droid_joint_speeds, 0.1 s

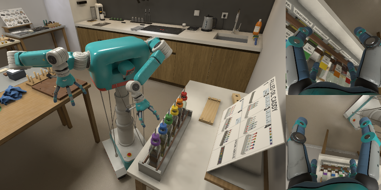R joints 76 100 -52 121 115 -99 -46, 331 -392 1140, 0 0 -100, 0 100 0, 126, tips 0 -73 123, 72 0 123, 0 72 123, -72 0 123. L joints 111 6 -108 72 -88 71 -62, 507 -28 959, 40 24 -88, -76 -46 -47, 109, tips 0 62 123, 62 0 123, 0 -61 123, -61 0 123. Torso joints 471. Base. Camera 1132 -401 1627, -73 39 -57, 48 88 -2

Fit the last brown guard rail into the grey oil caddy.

[0.00, 0.00, 0.00, 0.00, 0.00, 0.00, 0.00, 0.00, 0.000, 0.000, 0.000, 0.000, 0.000, 0.000, 0.000, 0.000, 0.000, 0.000, 0.000, 0.000, 0.00, 0.00, 0.00, 0.00, 0.00, 0.00, 0.00, 0.13, 0.000, 0.000, 0.000, 0.000, 0.000, 0.000, 0.000, 0.000, 0.000, 0.000, 0.000, 0.000, 0.000, 0.000, 0.000, 0.00]
